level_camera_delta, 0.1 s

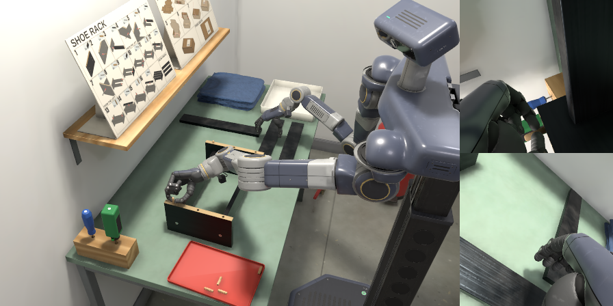R 177 1025 1446, 0 100 -1, -95 0 31, 80, tips 15 -1 124, 21 94 125, 4 95 125, -13 95 122, -28 96 107. L -188 950 941, -42 41 -81, 88 -2 -47, 0, tips 18 -36 106, 19 -54 108, 7 -44 67, -10 -42 60, -22 -40 54. Base. Camera 1093, 0 62 79, 100 0 0

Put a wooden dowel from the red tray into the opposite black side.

R500500500500500500501t500500500m500499500r500500500l500500500 L500502500500500500500t500498499i501502499m500500500r500500499l501500500 B500500500
